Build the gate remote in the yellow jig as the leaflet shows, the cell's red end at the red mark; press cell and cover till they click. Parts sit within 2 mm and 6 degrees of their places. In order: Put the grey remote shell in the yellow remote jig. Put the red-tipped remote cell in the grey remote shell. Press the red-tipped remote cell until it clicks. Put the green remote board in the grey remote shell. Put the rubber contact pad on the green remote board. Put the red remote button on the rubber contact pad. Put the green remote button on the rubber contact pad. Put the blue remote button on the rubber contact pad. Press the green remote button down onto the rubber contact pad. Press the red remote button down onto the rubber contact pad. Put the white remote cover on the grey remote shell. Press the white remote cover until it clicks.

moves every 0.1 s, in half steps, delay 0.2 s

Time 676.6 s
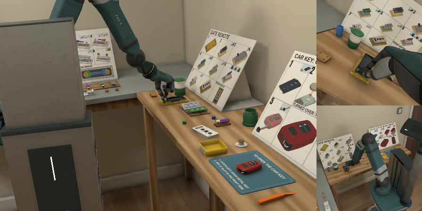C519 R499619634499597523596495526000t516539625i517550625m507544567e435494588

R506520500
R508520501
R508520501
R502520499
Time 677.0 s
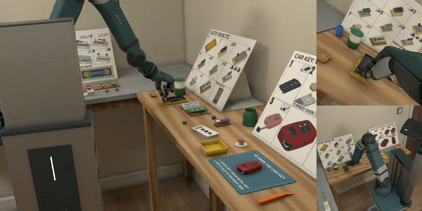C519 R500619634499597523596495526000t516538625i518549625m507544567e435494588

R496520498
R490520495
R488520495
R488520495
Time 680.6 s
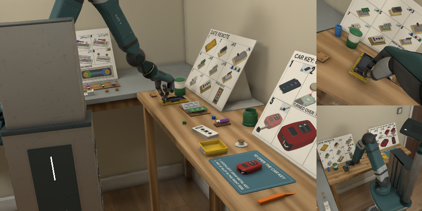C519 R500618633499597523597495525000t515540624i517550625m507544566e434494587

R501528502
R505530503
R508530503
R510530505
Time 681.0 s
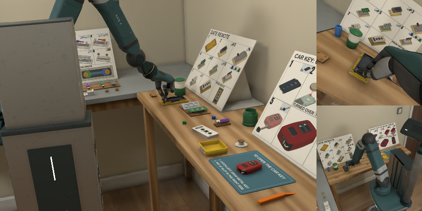C519 R500618633499597523597495525000t515538625i517548625m507544567e435494588

hold
hold
R500530500
R493528498
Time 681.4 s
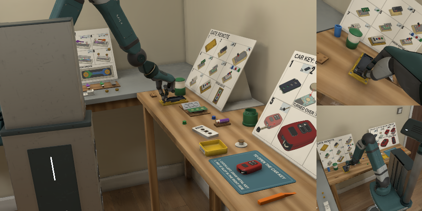C519 R500619633498597523597496525000t516536626i518546624m507544567e436494588

R487528498498498501500
R483530496
R482530494
R481530493
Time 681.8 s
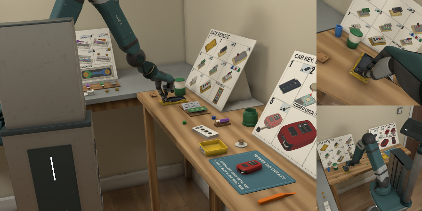C519 R499618633499597523596494526000t515540625i517550625m507544567e435494588

Rt501508497i501492497
Rt501509497i501490496
R492530497t501510497i501488496m500500499
R497530497t501510496i502487495m500500498
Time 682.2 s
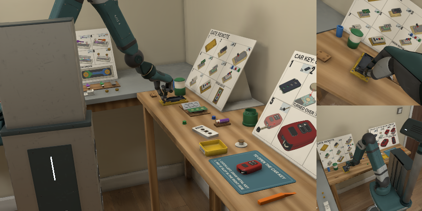C519 R498618633500597524596494526000t515542624i517552626m507544567e434494587

R500530497t501511496i502487495m500500497
R502530499t501509497i501490497m500501498
R500528500t501509498i501493498m500501500
R499528498m500500502
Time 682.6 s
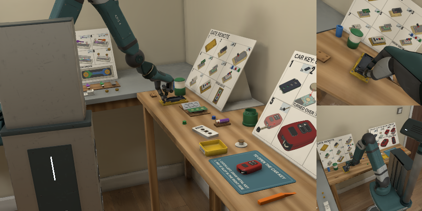C519 R499619633500597523596494526000t515539625i517550625m507544564e435494588

Rt501510497i501494498
hold
hold
hold
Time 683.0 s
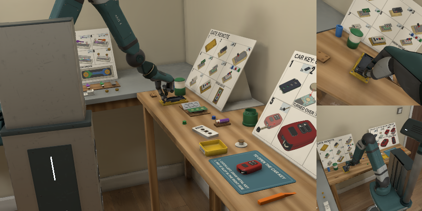C519 R499619633499597523596495526000t515539625i517549625m507544566e435494588

hold
hold
hold
hold
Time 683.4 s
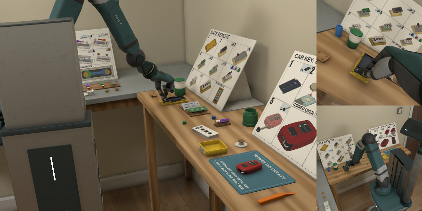C519 R499619633499597523596495526000t515539625i517548625m507544566e435494588

hold
R497522497
R497516497m500500501
R499512498
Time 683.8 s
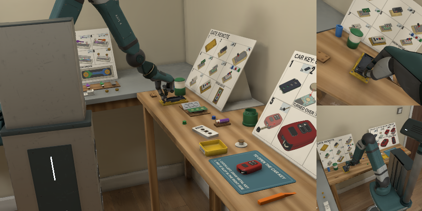C519 R499619633499597523596495526000t515539625i517549625m507544566e435494588

R497506500m500500499
R499502498t501509497i501495498
R499498498t501509498m500500499
R499494498
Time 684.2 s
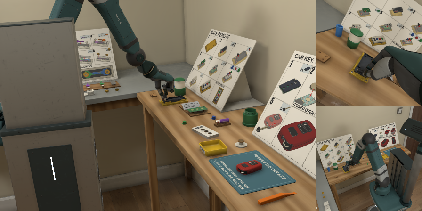C519 R499618633498598522596496526000t515539625i517549625m507544566e434494587

R500494500t501509498m500500501
R500496506t501505498i500501500m500499503
R499498508t501496499i498512502m500500506
Rt501491499i498517501m500500506
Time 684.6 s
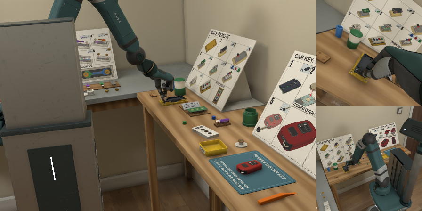C519 R499617633498597522596496526000t515538626i517548625m507544566e433493587

R498500501t500491499i497518501m500500506
hold
Ri500505499
hold
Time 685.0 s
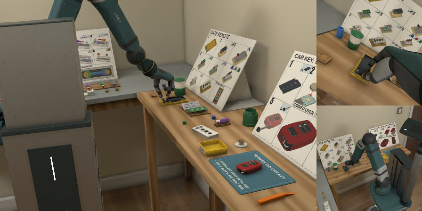C519 R499617634498597522596496526010t515530624i515565626m507544574e433493587

Rt500499500
hold
R500504503500498500500
R500510503
R500512503
R500510500500500500500
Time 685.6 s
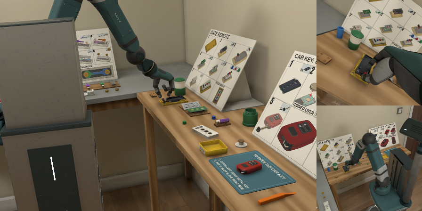C519 R499617634498598522596496527011t515528624i516565625m507544574e433493587

R500508500
R500508500
R500506500
R500504500
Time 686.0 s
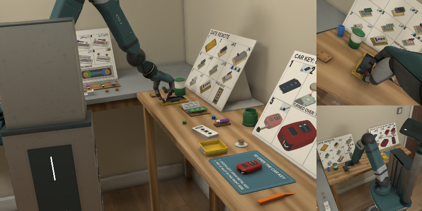C519 R499619634498598522596496527011t515528624i516565625m507544574e435494588

hold
R500502500
Rt500504500i499496500
hold
Rt500504500i500496500
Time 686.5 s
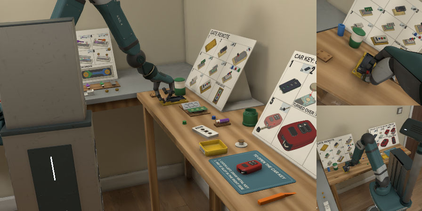C519 R499620634498598522596496527011t515528624i516565625m507544574e435495589

Rt500504500i500495500
Rt500504500i500495500
Rt500504500i501495500
Rt500504500i501495500
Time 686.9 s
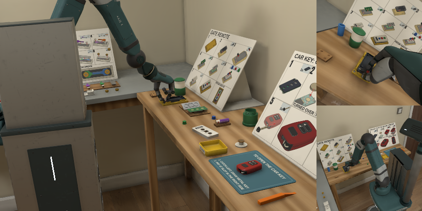C519 R499620634498598522596496527004t515533624i515560626m507544574e435495589

Rt500500499i500499500
Rt500503499i500496499m500500498
Rm500500497
Rt501505499i501495498
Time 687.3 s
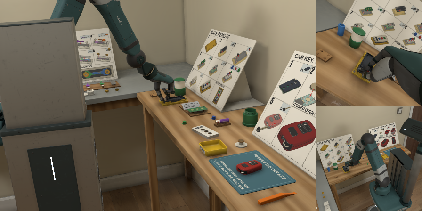C519 R499620634498598522596496527001t515535624i516558626m507544574e435495589

Rm500500497
Rm500500497
Rt500504499
hold
hold
